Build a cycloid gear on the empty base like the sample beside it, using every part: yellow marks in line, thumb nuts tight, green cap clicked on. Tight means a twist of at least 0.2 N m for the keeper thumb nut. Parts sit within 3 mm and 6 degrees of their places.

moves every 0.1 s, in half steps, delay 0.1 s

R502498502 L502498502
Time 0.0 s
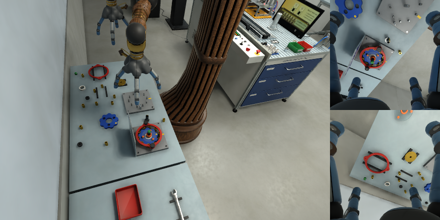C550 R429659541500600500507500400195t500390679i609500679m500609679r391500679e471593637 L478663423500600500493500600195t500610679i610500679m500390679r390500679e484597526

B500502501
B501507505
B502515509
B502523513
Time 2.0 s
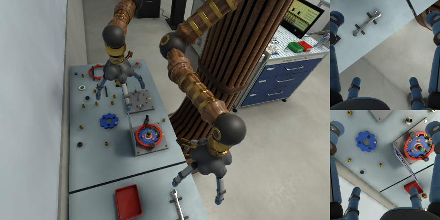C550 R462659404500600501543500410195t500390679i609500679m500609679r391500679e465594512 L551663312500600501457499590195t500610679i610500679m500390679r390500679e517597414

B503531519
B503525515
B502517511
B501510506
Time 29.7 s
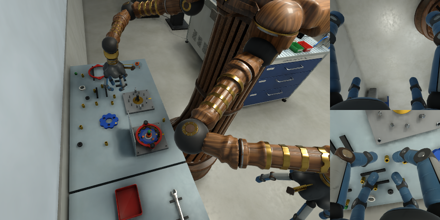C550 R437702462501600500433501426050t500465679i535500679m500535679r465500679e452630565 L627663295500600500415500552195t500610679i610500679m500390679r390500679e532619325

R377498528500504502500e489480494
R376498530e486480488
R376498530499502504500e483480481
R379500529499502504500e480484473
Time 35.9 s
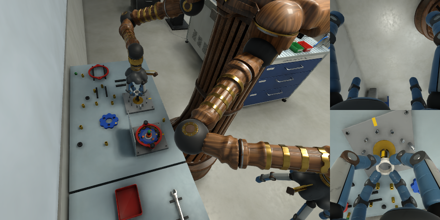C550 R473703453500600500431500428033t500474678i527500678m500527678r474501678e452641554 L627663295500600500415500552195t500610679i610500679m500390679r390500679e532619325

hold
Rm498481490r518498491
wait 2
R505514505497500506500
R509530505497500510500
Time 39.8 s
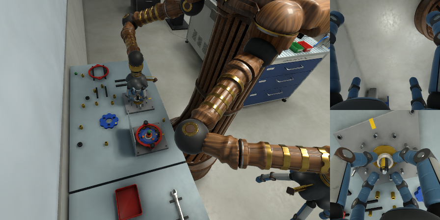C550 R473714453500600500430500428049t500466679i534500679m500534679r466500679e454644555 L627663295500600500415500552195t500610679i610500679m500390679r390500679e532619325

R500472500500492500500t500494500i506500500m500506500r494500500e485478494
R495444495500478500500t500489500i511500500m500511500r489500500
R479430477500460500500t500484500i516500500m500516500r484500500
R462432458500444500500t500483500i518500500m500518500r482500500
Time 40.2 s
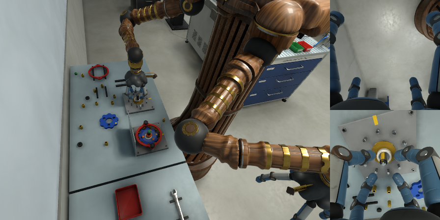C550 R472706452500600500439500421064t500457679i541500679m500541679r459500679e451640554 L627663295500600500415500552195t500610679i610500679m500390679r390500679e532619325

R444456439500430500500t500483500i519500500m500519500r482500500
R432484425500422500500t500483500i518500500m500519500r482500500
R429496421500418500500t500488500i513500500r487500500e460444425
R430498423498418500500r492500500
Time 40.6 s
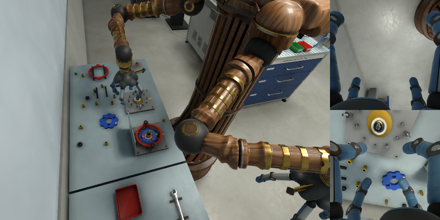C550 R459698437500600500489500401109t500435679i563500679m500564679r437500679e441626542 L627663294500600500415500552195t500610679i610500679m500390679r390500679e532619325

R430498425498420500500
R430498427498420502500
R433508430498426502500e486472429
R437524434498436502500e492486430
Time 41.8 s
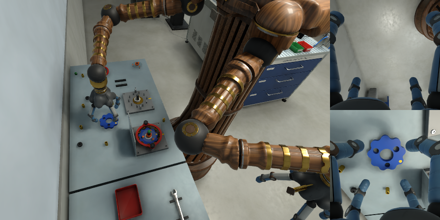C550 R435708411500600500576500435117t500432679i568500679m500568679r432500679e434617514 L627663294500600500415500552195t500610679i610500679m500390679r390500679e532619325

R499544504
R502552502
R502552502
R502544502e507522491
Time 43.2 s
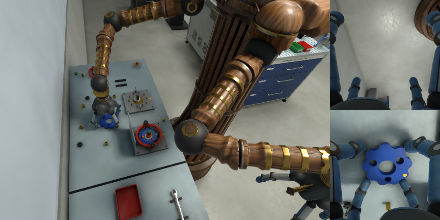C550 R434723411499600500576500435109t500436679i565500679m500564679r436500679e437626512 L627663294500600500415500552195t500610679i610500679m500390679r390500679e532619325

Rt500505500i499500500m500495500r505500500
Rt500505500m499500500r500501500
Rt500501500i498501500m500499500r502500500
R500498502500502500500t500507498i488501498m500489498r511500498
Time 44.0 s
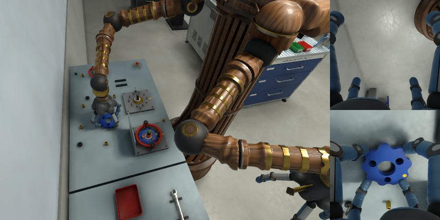C550 R435721411500600500575500434098t500443678i561500679m500560678r439500678e437625512 L627663294500600500415500552195t500610679i610500679m500390679r390500679e532619325

R519426523500482500500m500475494e487454518
R538424544500472500500
R557436567500466498500
R571460583502460498500
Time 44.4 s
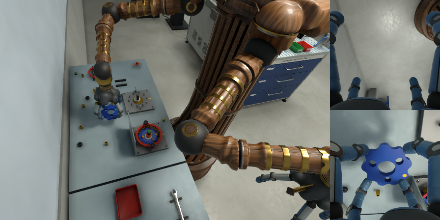C550 R441706418499600499585500447098t500443678i561500679m500560678r439500678e434616519 L627663294500600500415500552195t500610679i610500679m500390679r390500679e532619325

R578480590502458498500e502474567
R582494591500458498500
R580500590502460498500
R574502586502466498500
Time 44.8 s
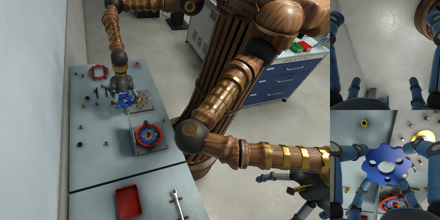C550 R457702437499600499597501476098t500443678i561500679m500560678r439500678e435611535 L627663295500600500415500552195t500610679i610500679m500390679r390500679e532619325

R566500576502472498500
R554500560502480498500e507486537
R538500544502488498500
R521500523
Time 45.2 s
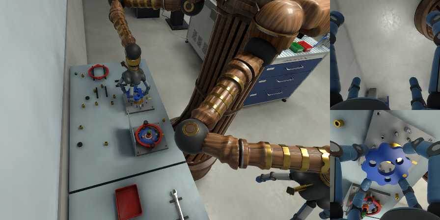C550 R471702451499600499600501495098t500443678i561500679m500560678r439500678e438609547 L627663295500600500415500552195t500610679i610500679m500390679r390500679e532619325

hold
R502500502500500498500
hold
R502498502
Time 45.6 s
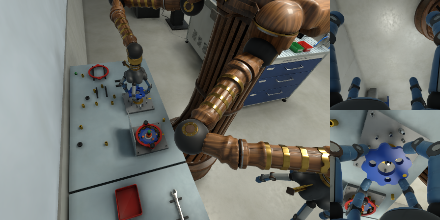C550 R472702453500600500600500496098t500443678i561500679m500560678r439500678e438608549 L627663294500600500415500552195t500610679i610500679m500390679r390500679e532619325

Rt500500501i508500501m499497501r493500501
Ri510500501m499495501r490500501
Ri510500501r490500501
Rt500504500i510500500m499493499r490500500
Rt500507500i510500500m500491499r490500500
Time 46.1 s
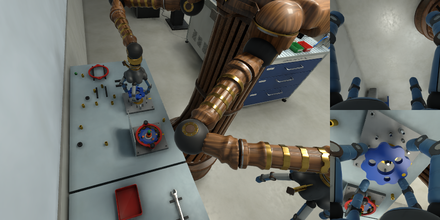C550 R472702453500600500600500496100t500440680i570500680m500560680r430500679e438608549 L627663295500600500415500552195t500610679i610500679m500390679r390500679e532619325

Rt500510499i510500500r490500500
Rt500511497i510500499m501491498r490500499
hold
hold
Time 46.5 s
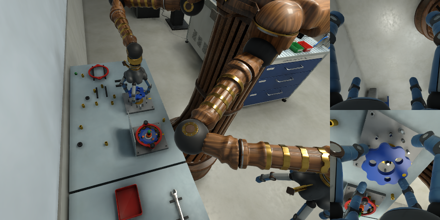C550 R472702453500600500600500496099t500443680i582500679m500561680r418500679e438608549 L627663295500600500415500552195t500610679i610500679m500390679r390500679e532619325

hold
hold
R505522505497500506500
R507546505497502510500
R507554505496502512500
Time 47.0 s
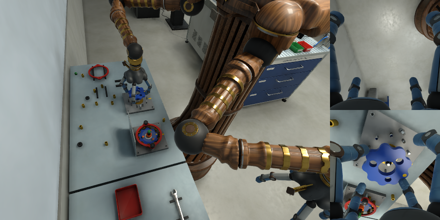C550 R472704453498600499600502496099t500444679i585500679m500562680r416500678e439609549 L627663294500600500415500552195t500610679i610500679m500390679r390500679e532619325

R503546505497500510500
R503530505497500506500
R502516502
R500506500500500502500
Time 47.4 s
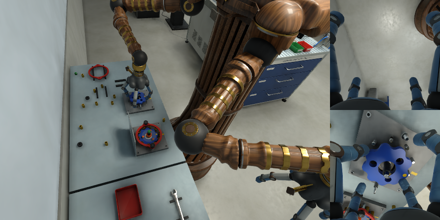C550 R473714453492600497600508495099t500444679i585500679m500562680r416500678e440616548 L627663294500600500415500552195t500610679i610500679m500390679r390500679e532619325

R496502499
R496500501
R496500501
R496500501501500496500
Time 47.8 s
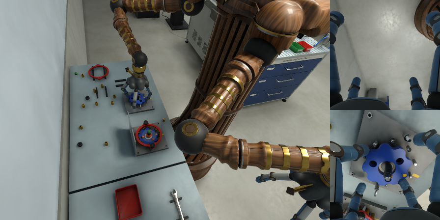C550 R472716453491600497600508495099t500444679i585500679m500562680r416500678e440617548 L627663294500600500415500552195t500610679i610500679m500390679r390500679e532619325

R496500501503500490500t500499500i504500500m500494499r496500500
R496502501504500488500t500497500m500491498
R498502500503500490500t500496500
R500504502m499490498
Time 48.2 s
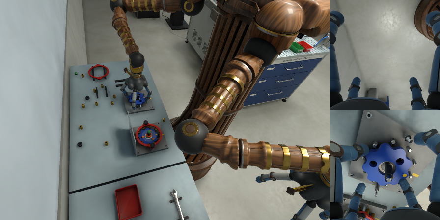C550 R472716453497600499600503496100t500443679i587500679m500562680r413500679e440616548 L627663295500600500415500552195t500610679i610500679m500390679r390500679e532619325

R502506502500500498500t500501500
Rm499490498
hold
hold
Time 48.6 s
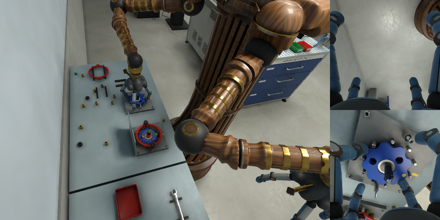C550 R472717453500600500600500496098t500442679i588500679m499560679r412500679e440617547 L627663294500600500415500552195t500610679i610500679m500390679r390500679e532619325

R497504504500498500500m501491499
R498506502500496500500m501492499
R498504502500496502500m502492499
R498504502500496502500t500502500m502492499
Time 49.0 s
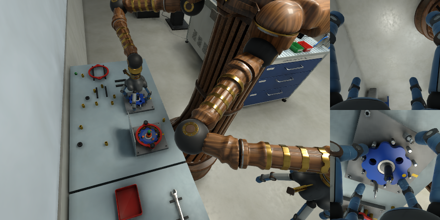C550 R472718453500600500600500498098t500442679i588500679m500560679r412500679e440617547 L627663294500600500415500552195t500610679i610500679m500390679r390500679e532619325

Rt500503500
Rt500504500
Rt500505499
R499502504t500506499
Rt500504499m500494499
Rt500501500m500498500
Rt500499500m501500500
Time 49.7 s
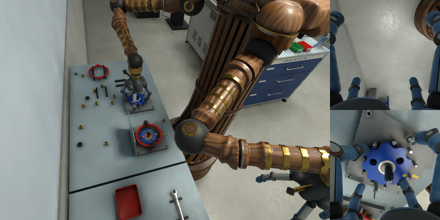C550 R472718453499600500600501499098t500443679i588500679m500561679r412500679e439617547 L627663294500600500415500552195t500610679i610500679m500390679r390500679e532619325

Rt500498500i502500500m500501500r498500500
Rt500497500i503500500m500501500r497500500
Rt500497500i504500500m500502500r496500500
R502496502500502500500t500493500i506500500m500507500r494500500
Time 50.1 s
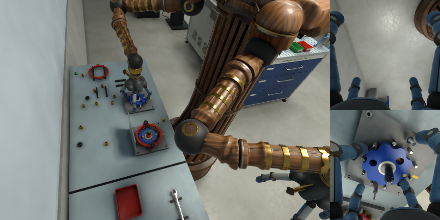C550 R472718453499600500600501499103t500440679i590500679m500563679r410500679e439617547 L627663294500600500415500552195t500610679i610500679m500390679r390500679e532619325

Rt500483500i510500500m500520499r490500500
R502494502t500479500i510500500m500519500r491500500
R500492502i505500500m500513500r496500500
R500490502i499500500m500504500r501500500
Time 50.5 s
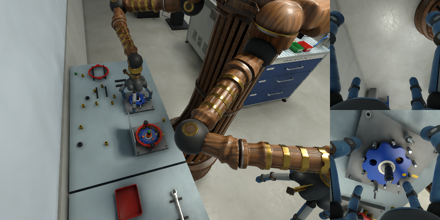C550 R472717453499600500600501498140t500421679i601500679m500581679r400500679e439617547 L627663295500600500415500552195t500610679i610500679m500390679r390500679e532619325

R502482502i496500500r503500500
R502470502i496500500r504500500
R502456502i496500500r504500500
R502452502i496500500r504500500
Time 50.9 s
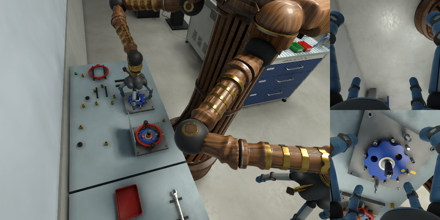C550 R472712453499600500600501498146t500417679i597500679m500582679r404500679e439614548 L627663295500600500415500552195t500610679i610500679m500390679r390500679e532619325

R502470502i496500500r504500500
Ri495500500r505500500
R500498502i495500500r505500500
Ri495500500r505500500
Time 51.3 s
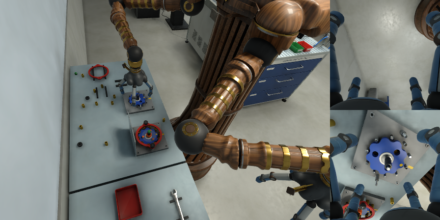C550 R472707453499600500600501498146t500417679i592500679m500582679r409500679e438610548 L627663295500600500415500552195t500610679i610500679m500390679r390500679e532619325

R502500502i496500500r505500500
R502488502i496500500m500496500r504500500
R498460502t500506500i492500500m500490500r509500500
R475444506t500509500i488500500m500489500r513500500
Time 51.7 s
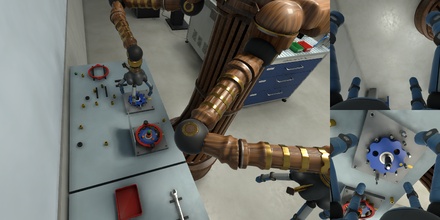C550 R472705453499600500600501498144t500417679i587500679m500581679r414500679e438610548 L627663295500600500415500552195t500610679i610500679m500390679r390500679e532619325

R439448513t500508500i488500500m500488500r513500500
R406462519t500505500i488500500m500488500r512500500
R386482522498502498500t500504500i488500500m500488500r512500500e513464538
R386504522t500505500i488500500m500488500r512500500
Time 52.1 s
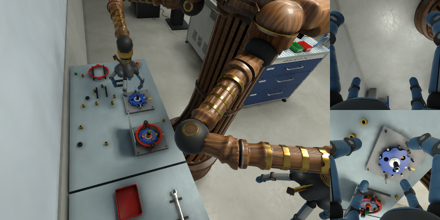C550 R456695456500600500600500498120t500427679i572500679m500566679r429500679e439600555 L627663294500600500415500552195t500610679i610500679m500390679r390500679e532619325

R396526519500502500500t500509500i488500500m500488500r512500500
R421542515500502502500t500512500i488500500m500488500r512500500
R456550510t500512500i488500500m500487500r512500500
R483542506t500512500i488500500m500487500r512500500
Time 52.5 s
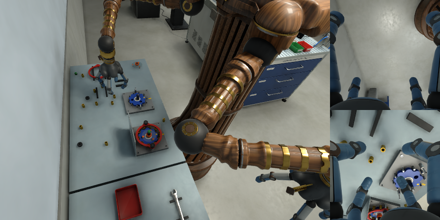C550 R436702459501600500600499497094t500438679i558500679m500552679r444500679e441600559 L627663295500600500415500552195t500610679i610500679m500390679r390500679e532619325

R500522502t500512500i488500500m500487500r512500500
Rt500512500i488500500m500487500r512500500
Rt500512500i488500500m500487500r512500500
Rt500512500i488500500m500487499r512500500
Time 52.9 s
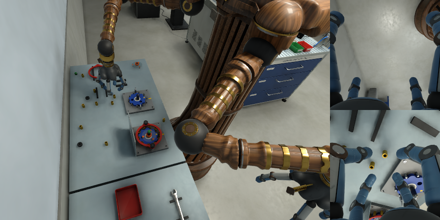C550 R435706460500600500600500497063t500453679i543500679m500536679r458500679e442603559 L627663295500600500415500552195t500610679i610500679m500390679r390500679e532619325

Rt500512500i488500500m500492499r512500500
Rt500512500i487500500m500494500r512500500
Rt500512500i488500500m500496500r507500500
Rt500510500i494500500r506500500
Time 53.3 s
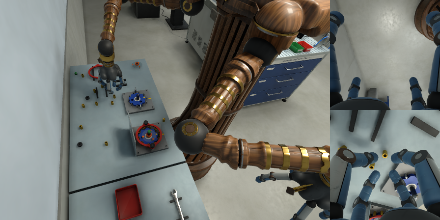C550 R435706460500600500600500497037t500469679i529500679m500526679r472500679e442603559 L627663295500600500415500552195t500610679i610500679m500390679r390500679e532619325

Rt500505500i496500500r504500500
Rt500502499i495500498m500496498r504500498
Rt500502500i498500500m500499500r502500500
hold
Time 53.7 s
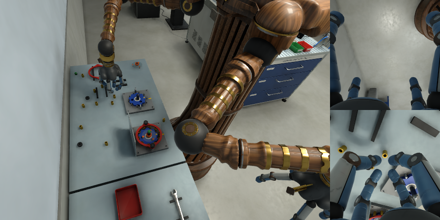C550 R435706460500600500600500497026t500476679i522500679m500522678r477500678e442603559 L627663295500600500415500552195t500610679i610500679m500390679r390500679e532619325

R500502502t500501500i501500500
R500518502
R502538500
R502548500
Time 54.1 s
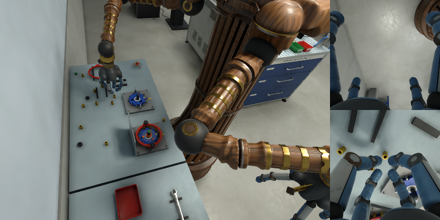C550 R434709460500600500600500497026t500477679i522500679m500523679r477500679e442604559 L627663295500600500415500552195t500610679i610500679m500390679r390500679e532619325

R502550500e498526486
R502544502
R502534502
R502518502
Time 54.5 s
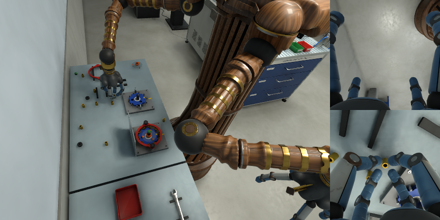C550 R435719460500600500600500497026t500477679i523500679m500523679r477500679e442610557 L627663295500600500415500552195t500610679i610500679m500390679r390500679e532619325

hold
hold
Rt500501500i499500500m500498500r503500499
R500498500500502500500t500505500i496500500m500495500r506500499
Rm500495500r506500500
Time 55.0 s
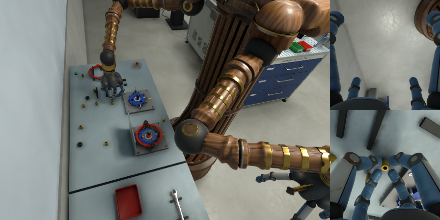C550 R435721460500600500600500497025t500477679i523500679m500522679r478500679e442612557 L627663295500600500415500552195t500610679i610500679m500390679r390500679e532619325

Rt500505500i495500500m500495500r505500500
Rt500505500i495500500m500494500r505500500
Rt500505500i495500500m500494500r506500500
R502500502500502500500t500503500i495500500m500496500r506500500
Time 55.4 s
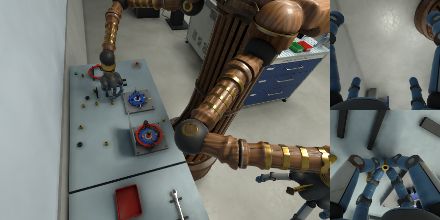C550 R434721460500600500600500496013t500484679i517500679m500516680r484500679e442612557 L627663295500600500415500552195t500610679i610500679m500390679r390500679e532619325

R502496502t500504497i493500496m500492495r507500496
R504482503t500509494i486500491m500485490r514500490
R508464503t500513491i481500487m500480486r520500486
R527446506m500481488r519501487
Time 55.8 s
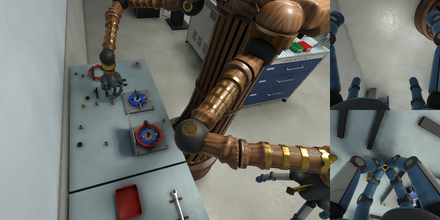C550 R435719460500600500600500495010t500485679i516500679m500515679r486499679e442611557 L627663295500600500415500552195t500610679i610500679m500390679r390500679e532619325

R551438508t500512493i483500489r518501488
R585452510i483500490
R609472516500498500500m501482489r518501489e503492507
R621490516
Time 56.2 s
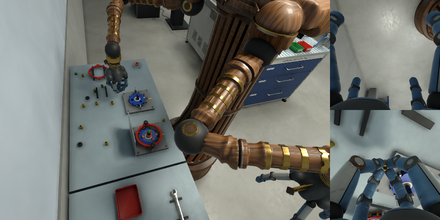C550 R446708461500600500600500495009t500486678i515500678m500514678r486499678e443606561 L627663295500600500415500552195t500610679i610500679m500390679r390500679e532619325

R623498516
R615504515
R601508515502498498500
R575516511
